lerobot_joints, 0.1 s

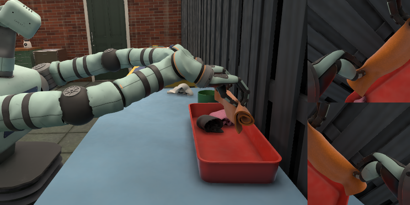R joints 106 27 -50 40 52 -62 58, 839 -89 212, 44 0 -90, 90 0 44, 3, tips 13 35 103, 18 51 104, 3 49 104. L joints 118 29 -90 39 77 -50 67, 839 76 211, 44 0 -90, -90 0 -44, 8, tips 13 -30 103, 18 -49 105, 4 -53 104. Torso joints 129. Base. Camera 635 -772 425, -5 96 -29, 100 4 -4
{"right_j1.pos": 105.7, "right_j2.pos": 27.0, "right_j3.pos": -50.5, "right_j4.pos": 40.3, "right_j5.pos": 51.9, "right_j6.pos": -62.4, "right_j7.pos": 58.3, "right_grip.pos": 3, "right_thumb_x.pos": 13.5, "right_thumb_y.pos": 34.9, "right_thumb_z.pos": 102.8, "right_index_x.pos": 17.9, "right_index_y.pos": 50.7, "right_index_z.pos": 104.3, "right_middle_x.pos": 3.1, "right_middle_y.pos": 49.3, "right_middle_z.pos": 104.2, "left_j1.pos": 118.0, "left_j2.pos": 29.3, "left_j3.pos": -90.5, "left_j4.pos": 38.5, "left_j5.pos": 76.9, "left_j6.pos": -49.6, "left_j7.pos": 66.9, "left_grip.pos": 10, "left_thumb_x.pos": 13.4, "left_thumb_y.pos": -30.1, "left_thumb_z.pos": 103.5, "left_index_x.pos": 17.8, "left_index_y.pos": -49.0, "left_index_z.pos": 105.1, "left_middle_x.pos": 3.5, "left_middle_y.pos": -53.3, "left_middle_z.pos": 104.3, "t1.pos": 128.8, "forward.pos": 0.0, "left.pos": 0.0, "turn_left.pos": 0.0}

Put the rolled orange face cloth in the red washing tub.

{"right_j1.pos": 104.2, "right_j2.pos": 25.3, "right_j3.pos": -39.3, "right_j4.pos": 42.4, "right_j5.pos": 45.5, "right_j6.pos": -67.5, "right_j7.pos": 55.9, "right_grip.pos": 0, "right_thumb_x.pos": 13.8, "right_thumb_y.pos": 40.9, "right_thumb_z.pos": 100.4, "right_index_x.pos": 17.5, "right_index_y.pos": 46.1, "right_index_z.pos": 102.9, "right_middle_x.pos": 3.3, "right_middle_y.pos": 47.5, "right_middle_z.pos": 103.4, "left_j1.pos": 114.3, "left_j2.pos": 30.6, "left_j3.pos": -73.5, "left_j4.pos": 41.6, "left_j5.pos": 66.8, "left_j6.pos": -57.2, "left_j7.pos": 65.1, "left_grip.pos": 0, "left_thumb_x.pos": 13.9, "left_thumb_y.pos": -38.6, "left_thumb_z.pos": 100.7, "left_index_x.pos": 16.9, "left_index_y.pos": -41.6, "left_index_z.pos": 102.2, "left_middle_x.pos": 3.6, "left_middle_y.pos": -52.0, "left_middle_z.pos": 103.4, "t1.pos": 110.9, "forward.pos": -0.1, "left.pos": 0.1, "turn_left.pos": 0.0}
